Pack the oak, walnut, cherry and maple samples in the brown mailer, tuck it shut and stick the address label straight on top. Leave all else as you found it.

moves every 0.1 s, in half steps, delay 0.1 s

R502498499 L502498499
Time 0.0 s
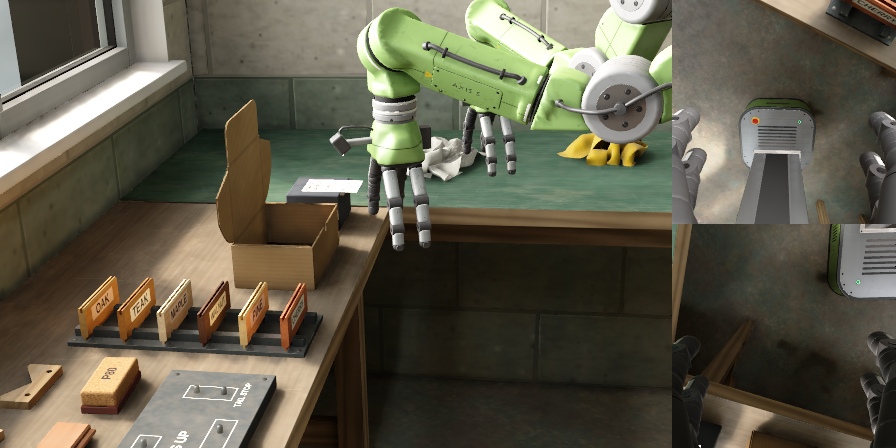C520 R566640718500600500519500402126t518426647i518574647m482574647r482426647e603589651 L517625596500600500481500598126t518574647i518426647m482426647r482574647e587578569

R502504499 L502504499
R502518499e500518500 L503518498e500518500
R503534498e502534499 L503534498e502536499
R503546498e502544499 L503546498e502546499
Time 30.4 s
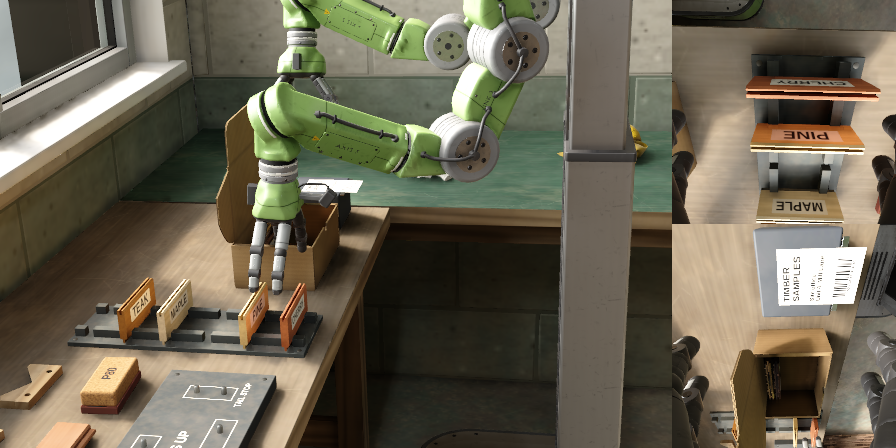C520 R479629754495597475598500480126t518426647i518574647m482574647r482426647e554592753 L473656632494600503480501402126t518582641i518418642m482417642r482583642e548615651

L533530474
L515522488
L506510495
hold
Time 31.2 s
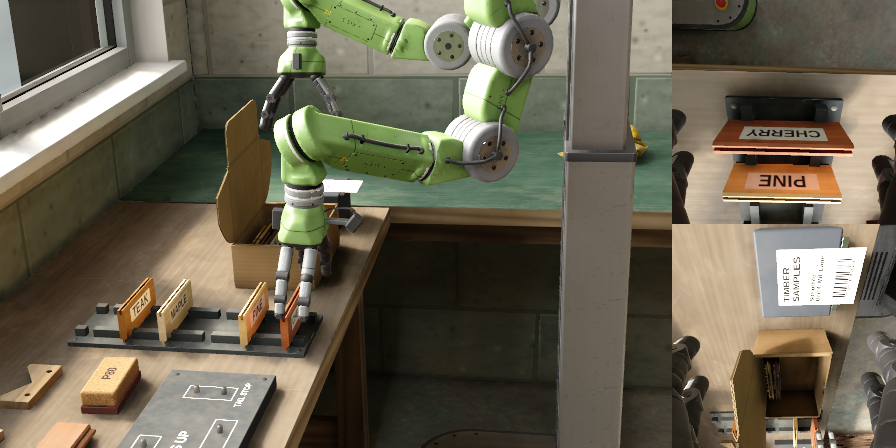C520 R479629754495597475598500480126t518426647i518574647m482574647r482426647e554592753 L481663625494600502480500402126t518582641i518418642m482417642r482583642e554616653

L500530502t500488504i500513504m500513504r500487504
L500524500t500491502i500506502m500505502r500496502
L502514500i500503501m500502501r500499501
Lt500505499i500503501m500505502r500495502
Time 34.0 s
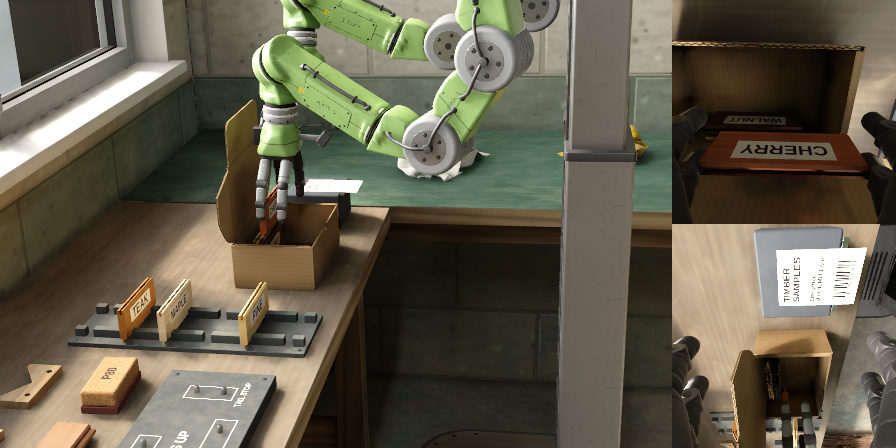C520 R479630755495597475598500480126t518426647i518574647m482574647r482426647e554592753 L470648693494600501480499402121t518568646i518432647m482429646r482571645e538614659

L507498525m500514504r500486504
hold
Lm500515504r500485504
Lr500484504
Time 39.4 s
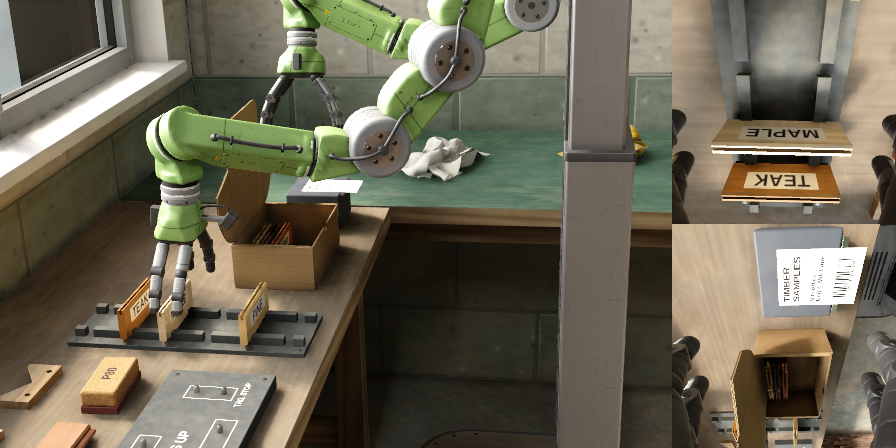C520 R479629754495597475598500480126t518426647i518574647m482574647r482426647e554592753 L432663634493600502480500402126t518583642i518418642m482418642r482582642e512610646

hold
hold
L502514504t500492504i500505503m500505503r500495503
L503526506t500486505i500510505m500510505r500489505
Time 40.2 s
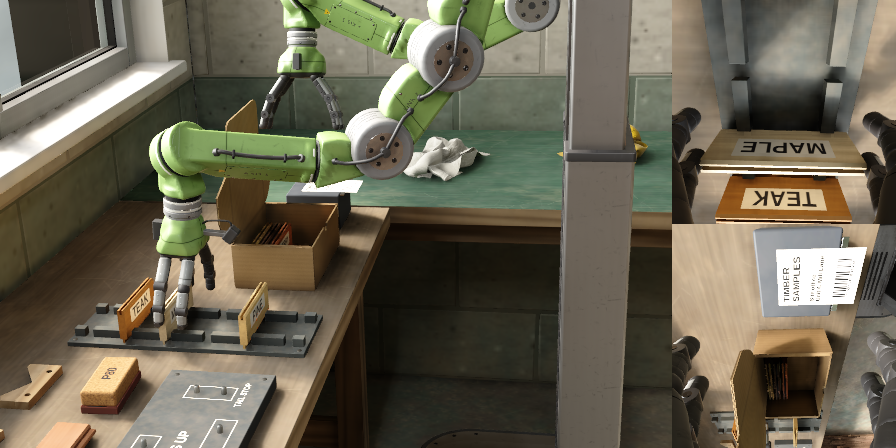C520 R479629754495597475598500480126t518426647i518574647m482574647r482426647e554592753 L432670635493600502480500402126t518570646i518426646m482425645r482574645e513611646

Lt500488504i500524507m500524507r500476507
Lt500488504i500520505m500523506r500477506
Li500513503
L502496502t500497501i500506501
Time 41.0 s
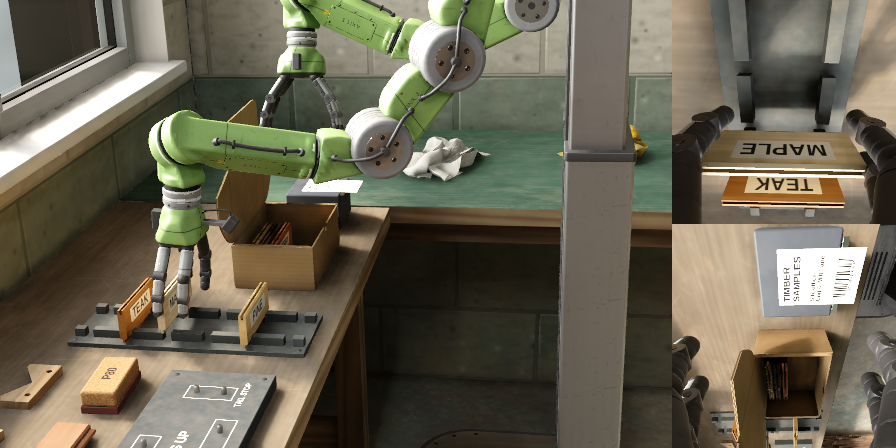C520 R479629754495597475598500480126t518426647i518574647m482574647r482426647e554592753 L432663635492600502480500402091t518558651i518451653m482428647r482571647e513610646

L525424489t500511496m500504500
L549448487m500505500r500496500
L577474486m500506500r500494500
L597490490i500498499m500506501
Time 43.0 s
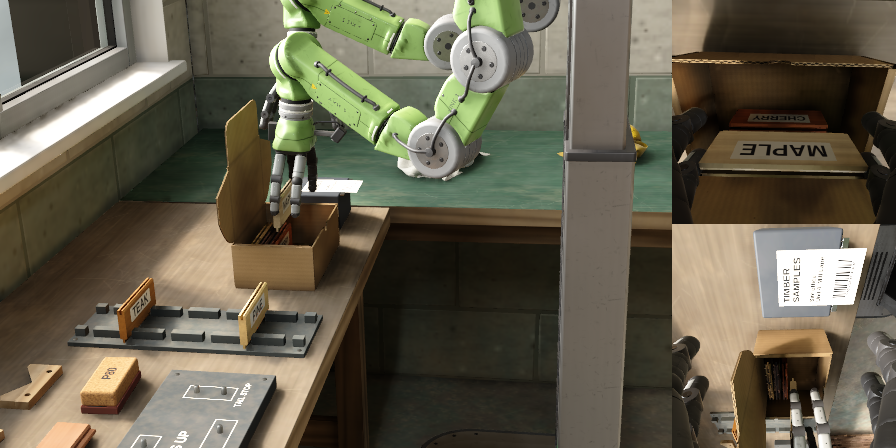C520 R479630755495597475598500480126t518426647i518574647m482574647r482426647e554592753 L476648699492600501480500402121t518569647i518431647m482429646r482571646e540616659

Lm500516504r500484504
Lr500484503
Lm500517504r500483503
hold
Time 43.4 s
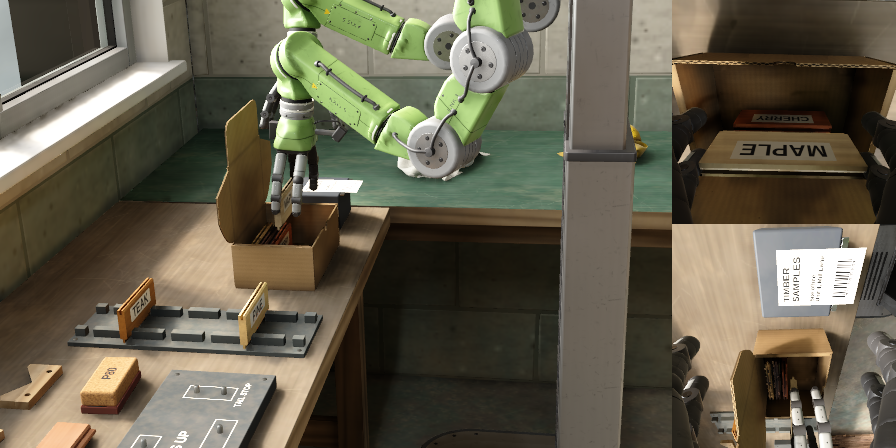C520 R479629755495597475598500480126t518426647i518574647m482574647r482426647e554592753 L476648700492600502480500402121t518569647i518431647m482429646r482571646e540616659

L502508500m500518504r500483504
L502524500m500518504r500482504
L504542500m500519504
L504556500r500481504
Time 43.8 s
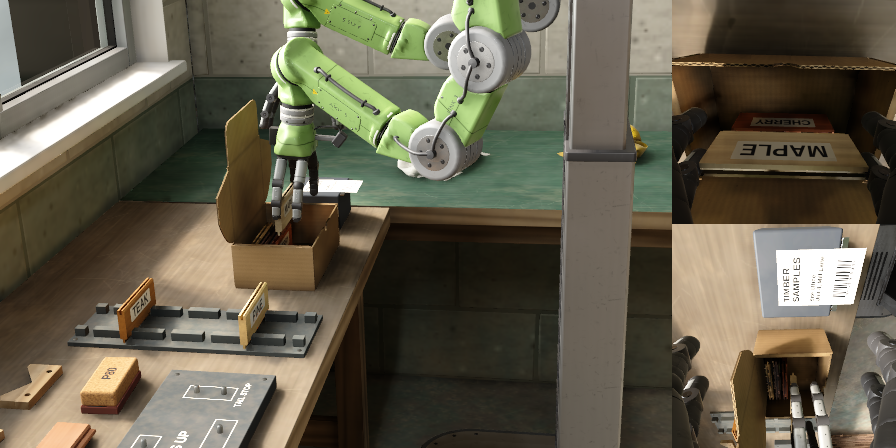C520 R479629755495597475598500480126t518426647i518574647m482574647r482426647e554592753 L476652700492600502480500402121t518569647i518431647m482429646r482571645e541617659

L504564500m500519504
L502564500m500520504r500480505
L502554500
L502540500r500479505
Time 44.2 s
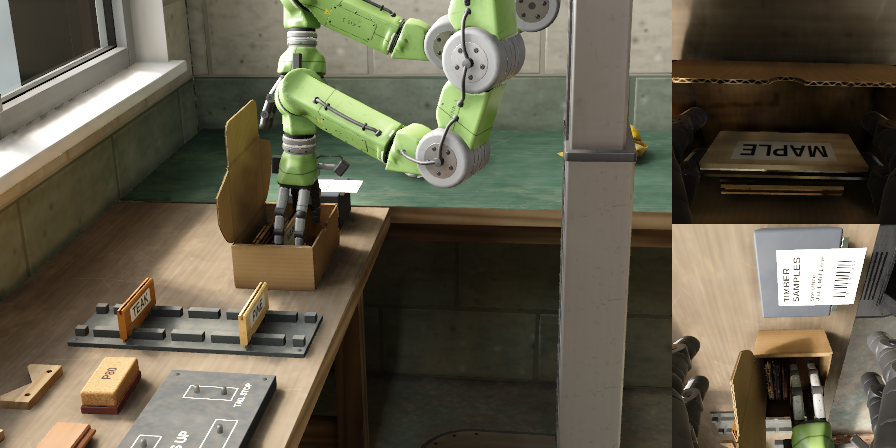C520 R479629755495597475598500480126t518426647i518574647m482574647r482426647e554592753 L476666700493600502480500402121t518569647i518431647m482430646r482571645e544619657

L502524500m500520504r500478505
Lm500521504
Lr500477505
L502498498
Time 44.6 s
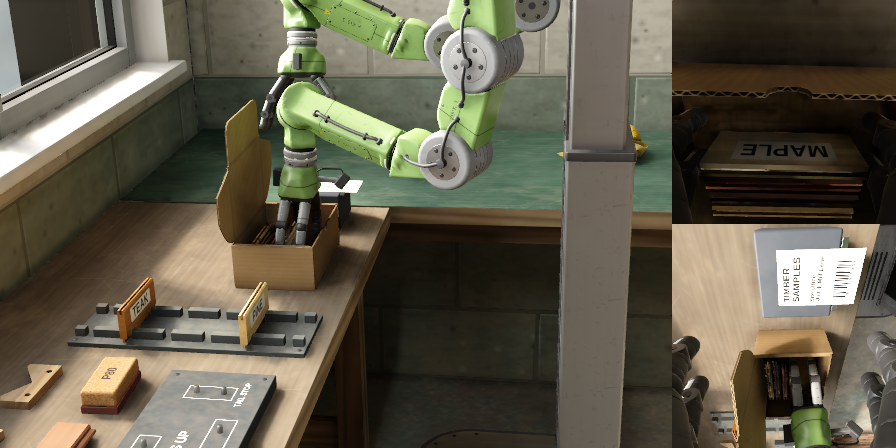C520 R479629755495597475598500480126t518426647i518574647m482574647r482426647e554592753 L476670700492600502480500402121t518569647i518431647m482430646r482571645e545620657

Lm500522504r500476505
Lr500475505
Lt500503500i500497500m500519506r500478507
L502500500t500509497i500491498m500512505r500485506
L502502500t500511496i500489497m500507504r500491505
Li500492497m500507503r500493503
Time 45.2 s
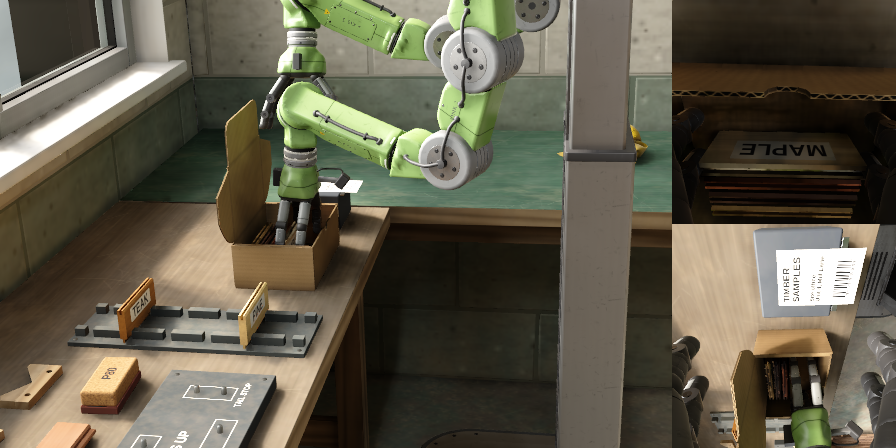C520 R479629755495597475598500480126t518426647i518574647m482574647r482426647e554592753 L476670700492600502480500402126t518573646i518428646m482428646r482571647e545620657

Lm500506502r500494502
Lm500505502r500495502
Lm500503502r500497501
Lm500502501r500499500
L502498498m500501500r500500499
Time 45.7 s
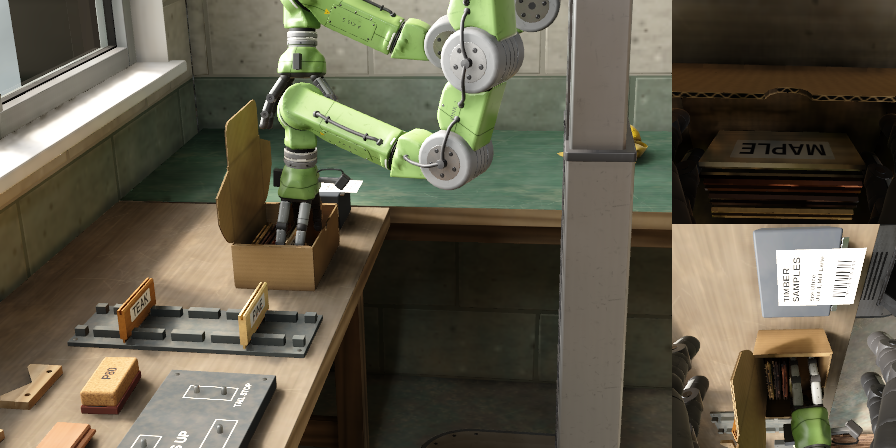C520 R479629755495597475598500480126t518426647i518574647m482574647r482426647e554592753 L476671700492600502480500402126t518581643i518420643m482425646r482573647e545620657

L502484498m500500499r500501499
L502468500m500499499r500502499
L502450500m500498499r500504499
L504438500m500495498r500506498
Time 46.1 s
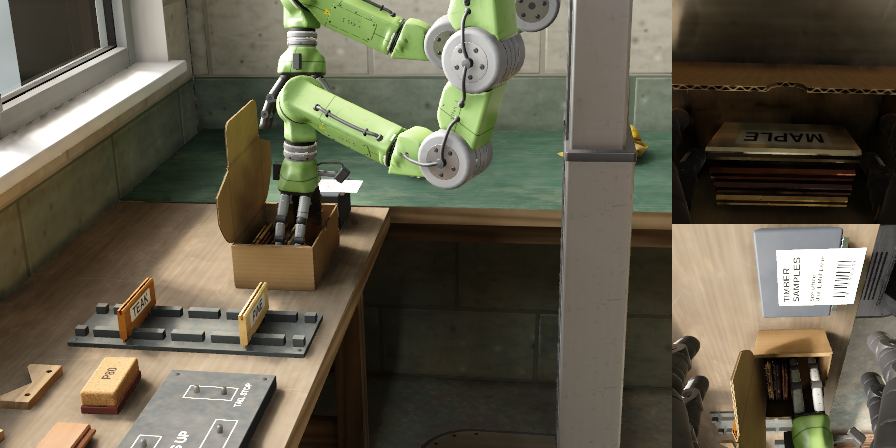C520 R479629755495597475598500480126t518426647i518574647m482574647r482426647e554592753 L476666700492600502480500402126t518581643i518420643m482425645r482574646e544620657

L506434499m500495498r500505498
L506436499m500496498r500503498
L504448498
L504464498
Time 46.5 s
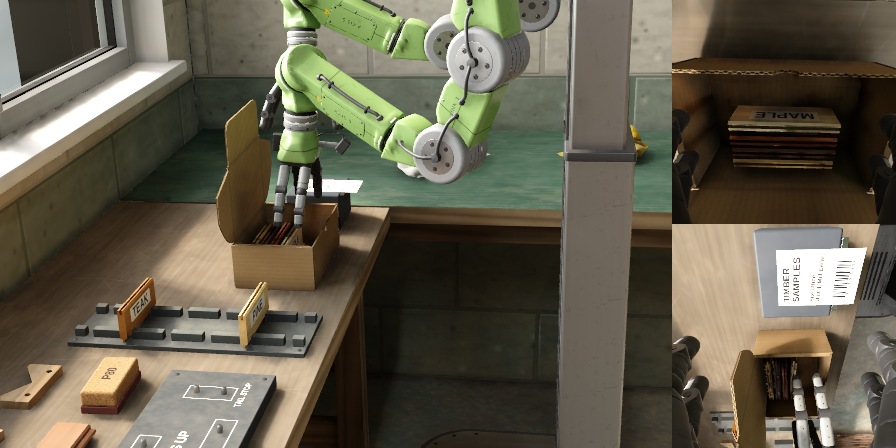C520 R479629755495597475598500480126t518426647i518574647m482574647r482426647e554592753 L477652700492600502480501402126t518581643i518420643m482420643r482580644e542618658

L502484500
L502494500
hold
hold
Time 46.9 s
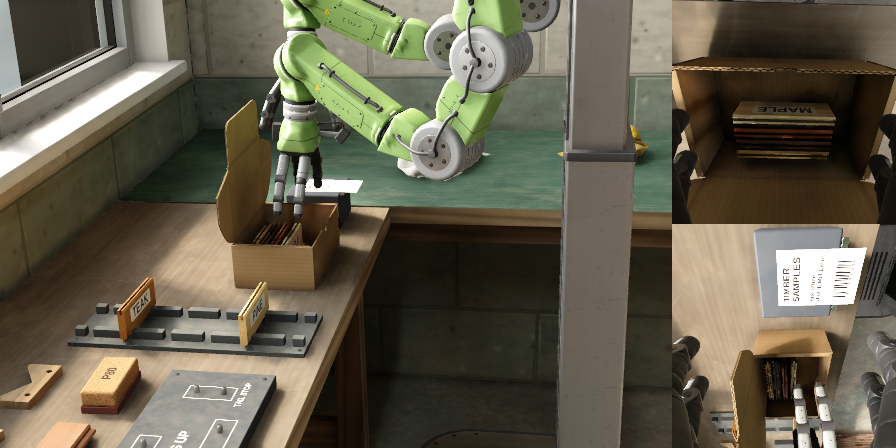C520 R479629755495597475598500480126t518426647i518574647m482574647r482426647e554592753 L477649700492600502480500402126t518581643i518420643m482420643r482580643e541617659

L502500500
hold
R500496498t500505500i500495500m500495500r500505500 L502498496500502500500t500492504i500507504m500505503r500495503
R496494496t500511500i500489500m500489500r500511500 L499492488498508500500t500487504i500513504m500510504r500489504
R493490493t500511500i500489500m500489500r500511500 L498486478496516500500t500488503i500514503m500511503r500489503
R491488489t500509499i500489499m500489499r500511499 L497482468494524499500i500511500m500510501r500490501
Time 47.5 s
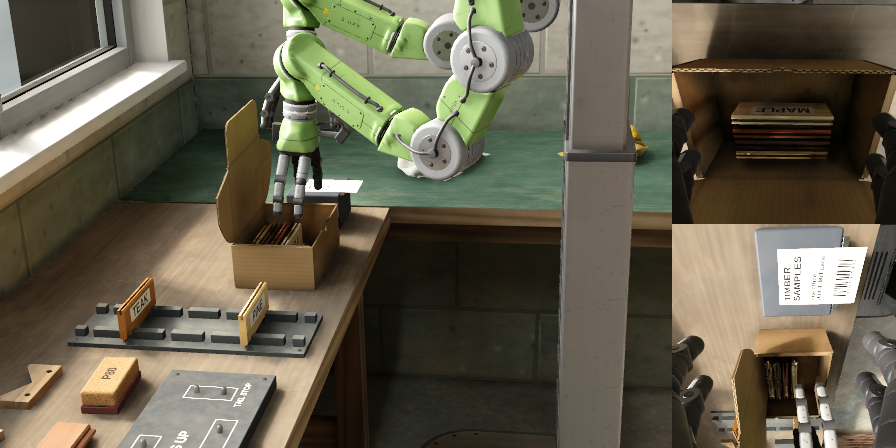C520 R478629754495597475598500480120t518432647i518568647m482568647r482432647e553592753 L477649699492600502477500403126t518573646i518426646m482424645r482576645e541616659

R489488487t500506500i500489500m500489500r500511500 L496478458494532499500i500511499m500511500r500489500
R487488487t500505500i500489500m500489500r500511500 L495472450492540499500i500511500m500512500r500488500
R487488487502500500500t500506500i500488500m500488500r500512500 L494466442490546499500t500496499i500512500m500512500r500488500
R487490487t500507500i500489500m500489500r500511500 L491464439490550499500t500491499i500512500m500512500r500488500
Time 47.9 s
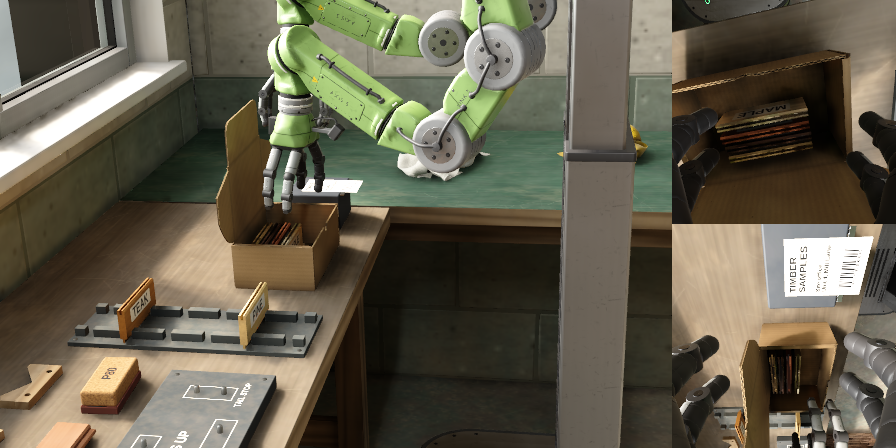C520 R475627752495597475598500480095t518442647i518554647m482554647r482446647e550590753 L476644690493600499455496411109t518567647i518442647m482439647r482560647e542612657

R487492487502500500500t500508500i500489500m500489500r500511500 L491464437488550499500t500490500i500512500m500512500r500488500
R488494485502500500500t500508500i500488500m500488500r500512500 L491462437488550499500t500490500i500512500m500512500r500488500
R486494485504500502500t500509500i500488500m500488500r500512500 L488464441490552499500t500491500i500512500m500512500r500488500
R486498485t500509500i500488500m500488500r500512500 L482466448494552497500t500491500i500512500m500512500r500488500
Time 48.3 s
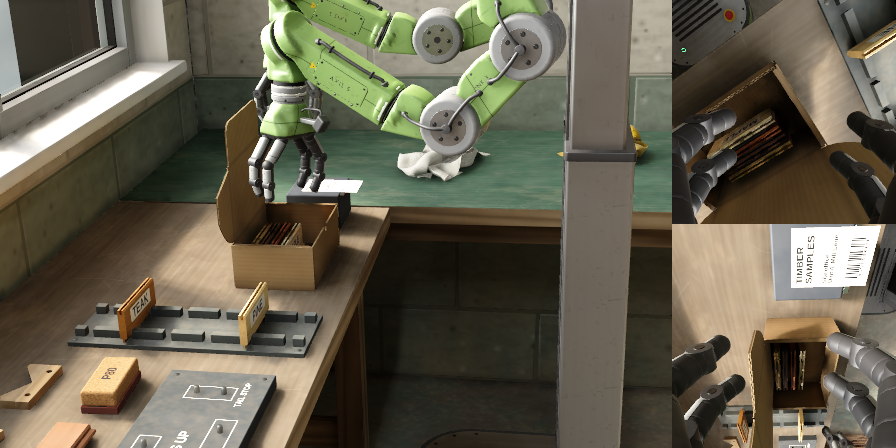C520 R472625749496597477598500480072t518452647i518540647m482540647r482460647e547589753 L474636676493600494426490434083t518555647i518456647m482454646r482546647e545604655

R486498483504500500500t500509500i500495500m500495500r500505500 L475470458498552496500t500490500i500512500m500512500r500488500
R486498483t500511500i500496500m500496500r500504500 L469472471502552496500t500490500i500505500m500511500r500490500
R486498483504500500500i500499500m500499500r500501500 L463474478503552494500t500490500i500505500m500505500r500495500
R488500485504500500500t500505499i500488497m500488497r500512497 L460476482505552493500t500488500m500504500r500496500
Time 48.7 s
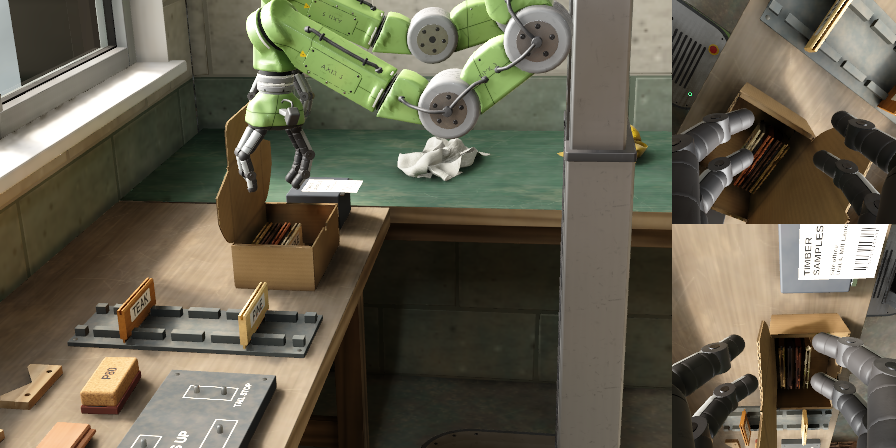C520 R469625746496598479598500480050t518464647i518530647m482530647r482470647e544588752 L468629667493600495406492468058t518543647i518469647m482468647r482532647e542597654

R488498485504500500500t500502500i500498500m500498500r500502500 L462478484507548493500t500489500
R488498483504500500500t500504499i500496499m500496499r500504499 L464478486505546493500t500497500i500507499m500508499r500492499
R486498483504500500500t500503500i500504501m500504501r500496501 L467482491506538495500t500499500i500501500m500501500r500499500
R486498485504500500500e490500497 L468488499508530497500t500497499i500503499m500503499r500497499e464472500
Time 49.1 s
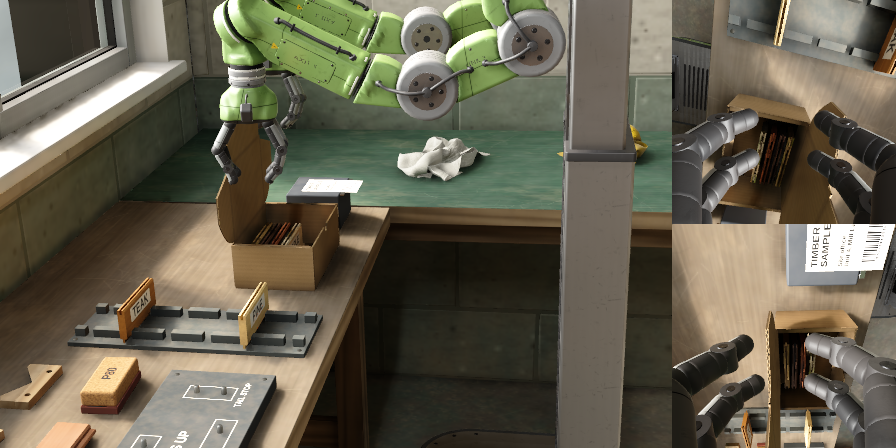C520 R466625743497598482598500480039t518470646i518525646m482525646r482475646e541588750 L460625664499600501400499504042t518531647i518473647m482473646r482527646e533589654

R488498485504500500500e483496494 L465494512510520499500t500497500i500497500m500497500r500503500
R488498485e485496494 L460502524514510499500
R491500489502500500500e489496495 L465506528514502499500
R493498493 L473506525510500499500e468498503
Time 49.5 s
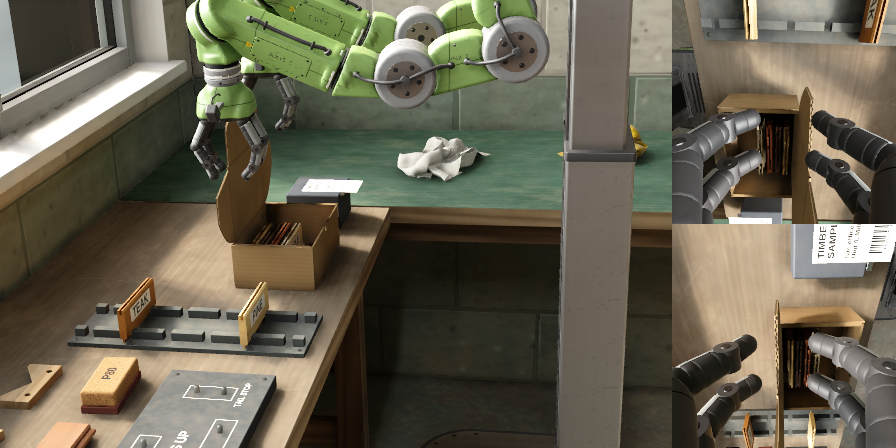C520 R463625739497599485598500480039t518472646i518527646m482527646r482473646e538587749 L452624666502600509402500520040t518529647i518473646m482473646r482527646e524585654

R497498494502500500500 L484504518506500499500e482492502
R502498498 Le492496501
hold
hold
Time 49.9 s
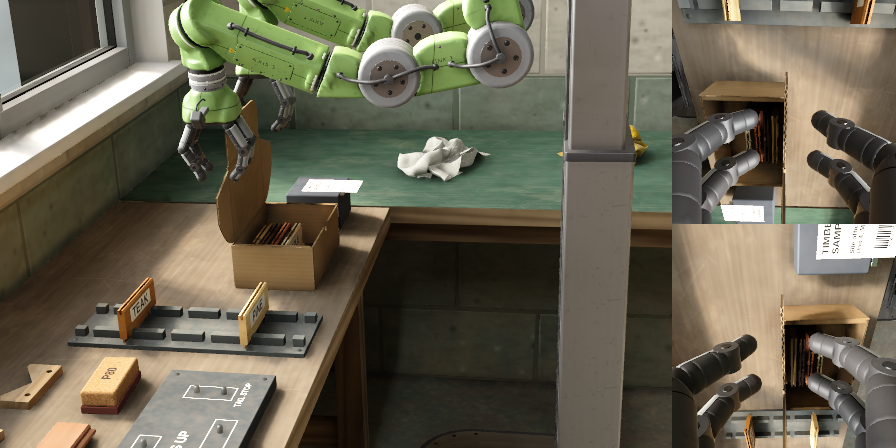C520 R461625738498599487598500480040t518472646i518527646m482527646r482473646e537586748 L447625670503599514402501520041t518529647i518472646m482472646r482528646e519584655

hold
R500510500t500504500i500495500m500495500r500505500 L502510502t500495500i500504500m500504500r500496500
R500522498 L501520506
R500528498t500504500i500495500m500495500r500505500 L501524506t500495500i500504500m500504500r500496500
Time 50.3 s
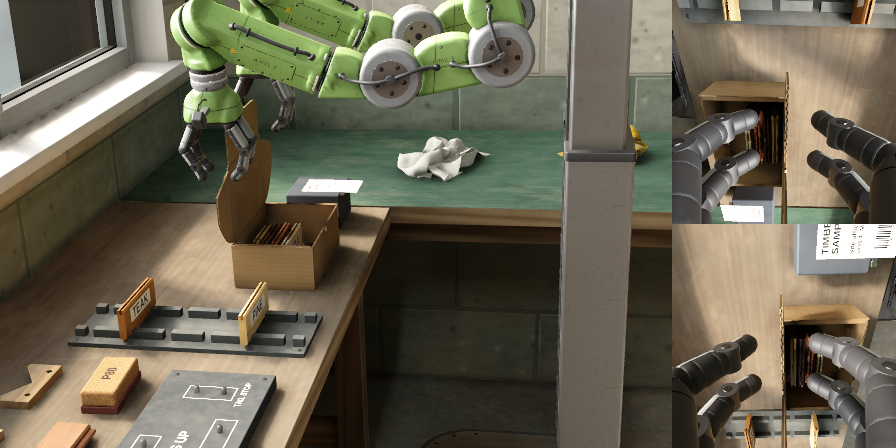C520 R461626738498599486598500480038t518473646i518527647m482527647r482473647e536586748 L447626670503599514402500520039t518527647i518473646m482473646r482527646e519585655

R500526498t500504500i500495500m500495500r500505500 L503524506t500495500i500504500m500504500r500496500
R502522498500500502500t500504500i500495500m500495500r500505500 L505522506t500495500i500504500m500504500r500496500
R502518498t500504500i500495500m500495500r500505500 L504520504t500495500i500504500m500504500r500496500
R502512498t500504500i500495500m500495500r500505500 L502510502t500495500i500504500m500504500r500496500
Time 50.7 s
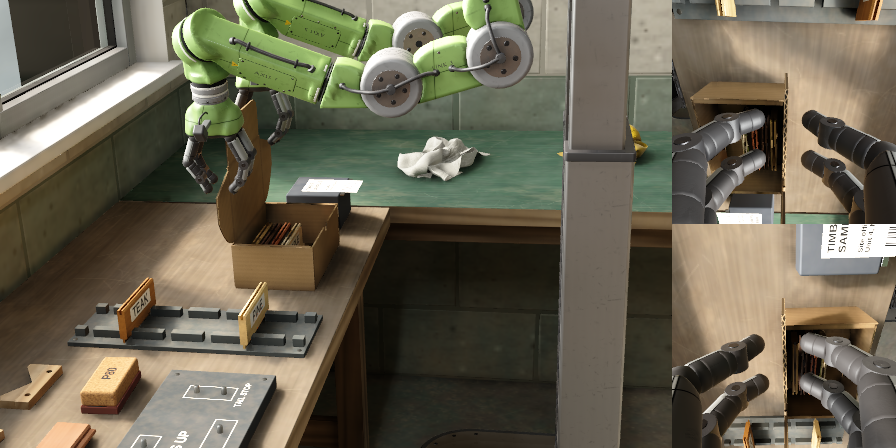C520 R461631737497599486598500480026t518479646i518520647m482520647r482480647e537590748 L447631671503599514402500520027t518520647i518478646m482478646r482522646e520589655

Rt500504500i500495500m500495500r500505500 Lt500495500i500504500m500504500r500496500
Rt500504500i500495500m500495500r500505500 Lt500495500i500504500m500504500r500496500
Rt500504500i500495500m500495500r500505500 Lt500495500i500504500m500504500r500496500
Rt500504500i500495500m500495500r500505500 Lt500495500i500504500m500504500r500496500
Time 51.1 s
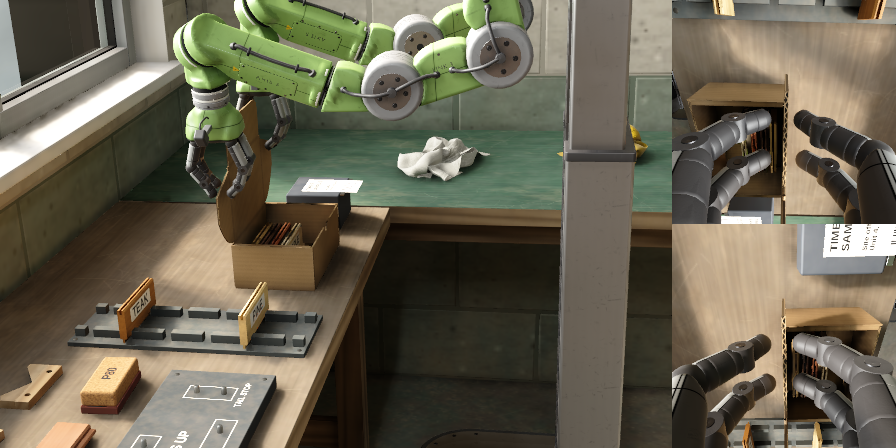C520 R460633737497599487598500480015t518484646i518514647m482514647r482486647e537591748 L447633671503599514402500520016t518514647i518482646m482482646r482517646e520590655

Rt500504500i500495500m500495500r500505500 Lt500495500i500504500m500504500r500496500
Rt500504500i500495500m500495500r500505500 Lt500495500i500504500m500504500r500496500
R504498502500502500500t500504501i500495500m500495500r500505500 L502498500500498500500t500495500i500504501m500504501r500496501
R506498499500510500500t500504501i500495500m500499500r500505500 L504498500500492500500t500500499i500504500m500504500r500496500
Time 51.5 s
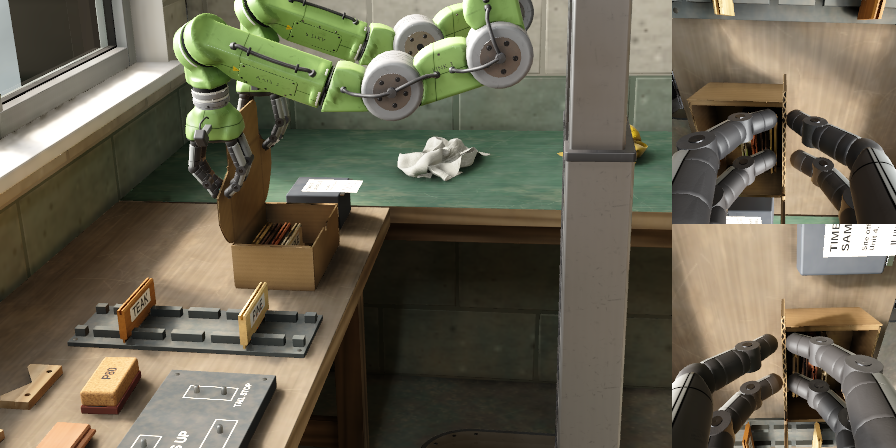C520 R461633737497599487598500480005t518488646i518509647m482509647r482491647e537591748 L447633671503599514402500520006t518509647i518486646m482486646r482513646e520590655

R508500499500518500500t500505500i500500499r500500499 L508500499500482500500t500501500i500505500m500505500r500495500
R510500497500530500500t500504498i500493497m500492497r500507497 L512500499500470500500i500506500m500505500r500495500
R514500497500540500500t500509495i500484492m500481491r500516492 L516498500500460500500i500505500m500501500r500495500
R515500494500544500500t500515491i500475486m500473485r500524487 L516500500500454500500t500495498i500504498m500505498r500496498
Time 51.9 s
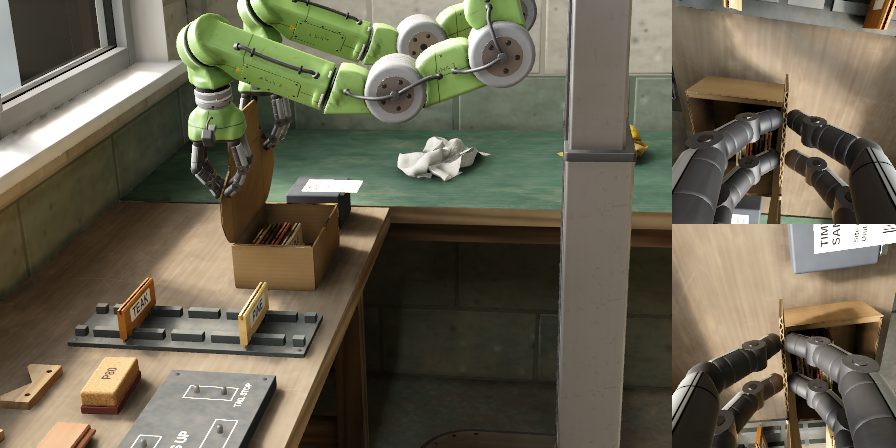C520 R462633737495599487594500467000t518492647i518508647m482509647r482493647e539591748 L448633671501599514400500507001t518509647i518492647m482491647r482508647e522591655

R513498493500548500500t500517491m500473485 L516500502500452500500t500487494i500512493m500514493r500487493
R513498491500550500500i500478487 L517500504500450500500t500481490i500519488m500524487r500480488
R513498491500550500500 L517498506500450500500t500481490i500520488m500525486r500480488
R511498489500550502500 L515498506500450500500
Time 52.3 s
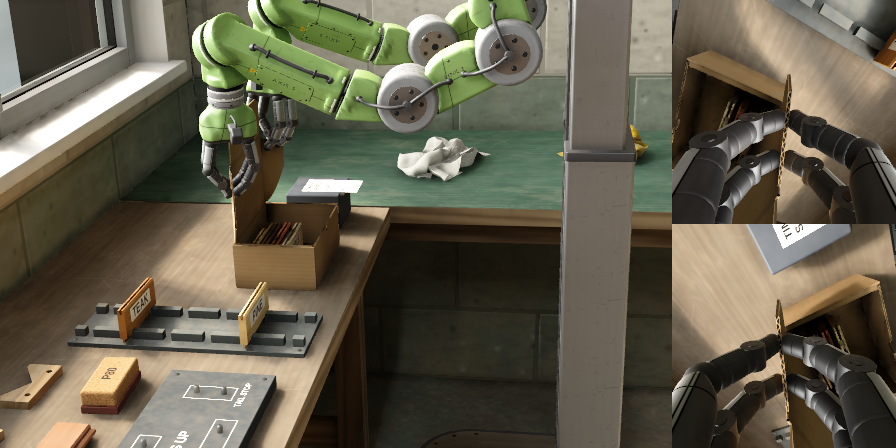C520 R464633736491599490577500436000t518491646i518505646m482507647r482494646e544591747 L451633671496599513404500472000t518508647i518494646m482491646r482505646e527596655

R511498487500550502500 L515498508500450500500
R511498487498550500500e510502495 L515498510500450500500
R508498485498550500500 L513498511502450500500
R506498485500550500500 L511498513502450500500
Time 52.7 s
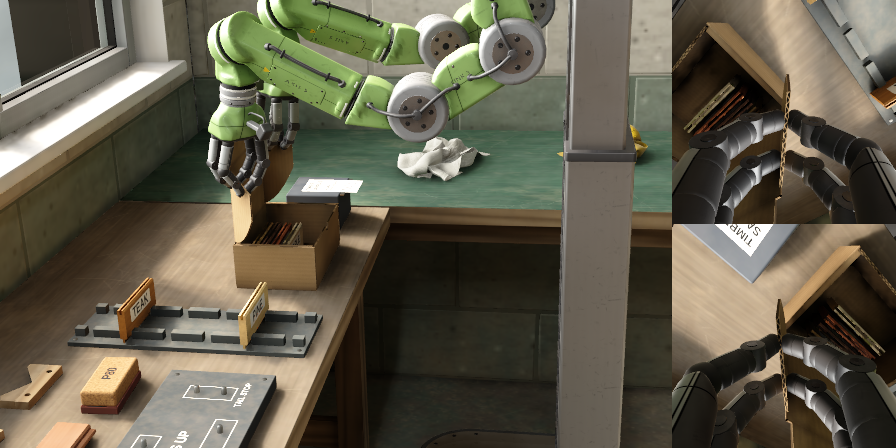C520 R466633733487599494548500412000t518491646i518505646m482507647r482494646e548591746 L454633673491599511421499438000t518508646i518494645m482492646r482505645e530600655

R504498483500550500500 L511498513500452500500
R504498483498550500500 L510498515500452500500
R504498483498548500500 L510498515502450500500e503504506
R502498486500548500500 L508498515502450500500e501502506
